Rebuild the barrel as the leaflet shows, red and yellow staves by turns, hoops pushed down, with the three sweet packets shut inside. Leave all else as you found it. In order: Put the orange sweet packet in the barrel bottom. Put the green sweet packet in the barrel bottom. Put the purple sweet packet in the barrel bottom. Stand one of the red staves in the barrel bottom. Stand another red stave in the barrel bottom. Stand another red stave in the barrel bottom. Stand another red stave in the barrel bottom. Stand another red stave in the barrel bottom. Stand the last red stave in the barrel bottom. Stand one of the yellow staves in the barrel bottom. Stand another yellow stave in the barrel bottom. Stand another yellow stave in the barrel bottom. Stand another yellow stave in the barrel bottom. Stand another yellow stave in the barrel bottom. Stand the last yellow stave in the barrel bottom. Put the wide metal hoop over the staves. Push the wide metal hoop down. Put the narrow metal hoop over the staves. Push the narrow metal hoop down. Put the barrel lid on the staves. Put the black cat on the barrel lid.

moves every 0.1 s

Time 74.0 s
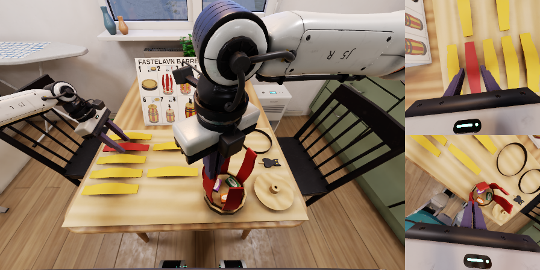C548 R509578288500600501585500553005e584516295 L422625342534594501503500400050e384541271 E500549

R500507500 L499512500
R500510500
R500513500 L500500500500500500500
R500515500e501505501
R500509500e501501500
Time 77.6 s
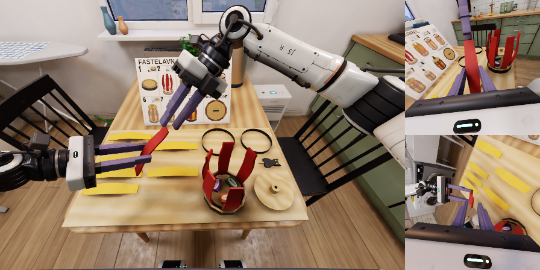C548 R480570318441575470566567534030e580538298 L464589310582537543546500411038e366536226 E500549

R495505498
R491511496
R490513495
R491510496
R495506497
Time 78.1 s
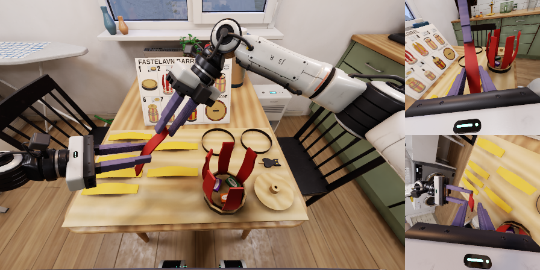C548 R476575316441575470566566534030e578540298 L464589310582537543546500411038e366536226 E500549

hold
hold
R500500501499500501470
hold
R500500500500500500500
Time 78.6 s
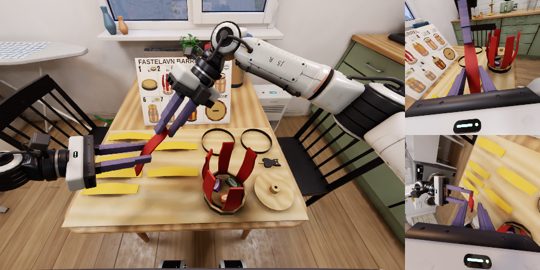C548 R476576316440574469566567534030e578541298 L464589310582537543546500411038e366536226 E500549

hold
hold
R500500500
L500500500500500500520
hold
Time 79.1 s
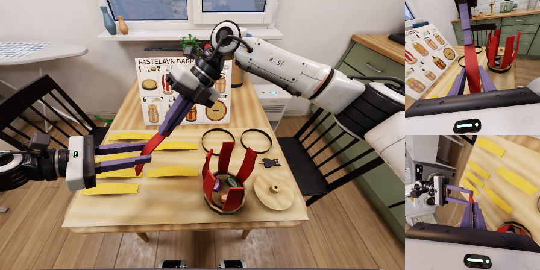C548 R476576316441574469566567534005e578541298 L464589310582538543546500411038e366536226 E500549

hold
hold
R501500500500500499500 L498499499
R505503503502500495500 L490497496499501502500
R509506502505499491500 L484495493499503505500
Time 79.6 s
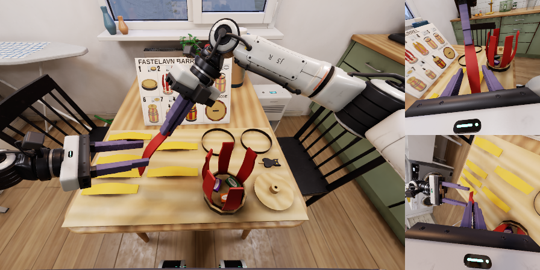C548 R477577317444578471569563536005e578540298 L461588309582540541545500411058e366535224 E500549

R509505490506495490500 L486498495498506509500
R507502477507490490500 L492504499496507513500
R505501469506486491500 L497509503496508515500
R505499464505484492500 L501512504496508516494
R508499463505483493500 L505515504496508516500
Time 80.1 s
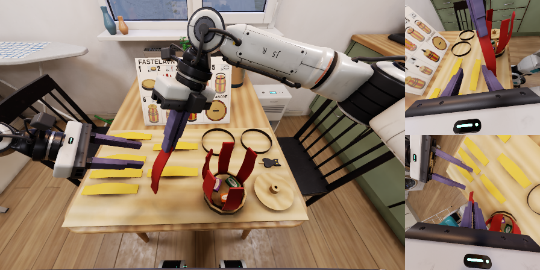C548 R481577302465589471567545559005e575533299 L458592309573563526531504405058e366535229 E500549

R512499465505483494500 L509518504496507516500e506506536
R516498469505483494500 L513522505496507516500
R518498472506484494500 L516524506497507516500
R520498475506484495500 L518527505496508515500
R522498478506483495500 L519527505496508515500
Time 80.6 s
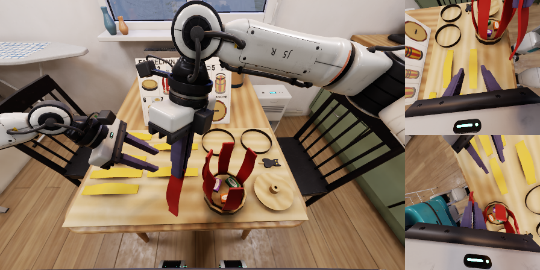C548 R491577286484595475549530582005e575528299 L467606312555583511515503401052e373540252 E500549

R523498482507483496500 L520527504497508516500
R524498485507483496500 L519526504497507515500
R525497488507484497500 L515521504497506512500
R524497490508484497500 L511515503498505509500
R521498490508483497500 L506508501499502505500
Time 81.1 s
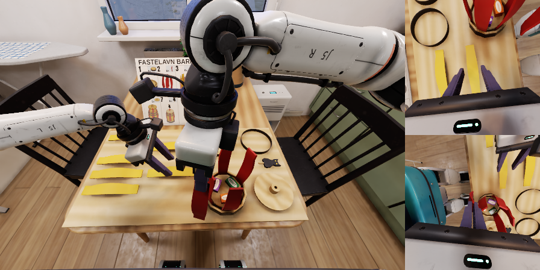C548 R504576278496599487521513597005e579523297 L475617314535594500502499400052e387544274 E500549

R518498490508483498500 L501502500500500502500
R517498491507483499500
R518498491506483499500
R519499492504483500500
R520499493503482500500
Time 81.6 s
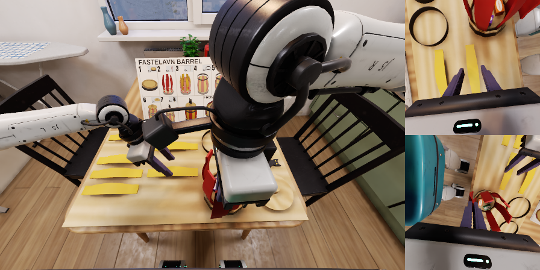C548 R514575274499600499487501599005e585521296 L475617314534594501503500400052e388544275 E500549

R521499495501481500500
R521500496500482499500e522496492
R521500499500482499500e524490489
R521500501500481500500e524499489 L500500500
R522500503500481500500
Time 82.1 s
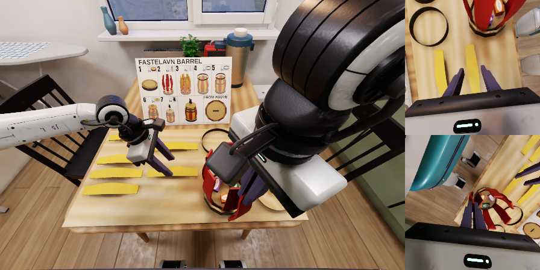C548 R526575273499600500452500588005e597521291 L475617314534594501503500400052e388544275 E500549

R522500506500482500500
R520500508500482499500e521506489
R519501510500481499500e521498486
R518500512500481499500e520497486 Le500496501
R516500514500482500500
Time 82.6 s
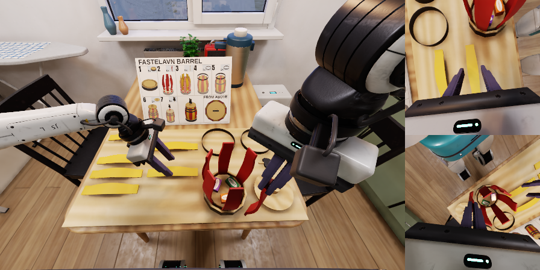C548 R537575278500600499424500566005e610523284 L475617314534594501503500400052e388543275 E500549

R513500516501482500500
R509501517501483500500e508501493
R498504517500489499500e497493501
R487505515500495499500e489494509
R487505509501498500500
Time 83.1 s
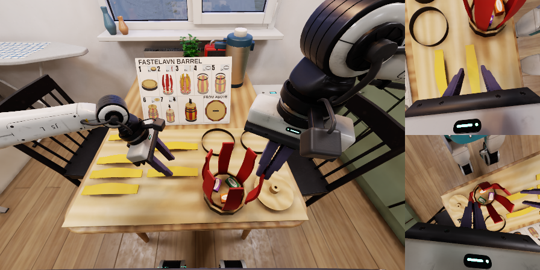C548 R537576287500600499412501548005e611523283 L475617314534594501503500400052e388543275 E500549

R494503504501499501500
R499502501
hold
hold
hold
R498501501 L500511500
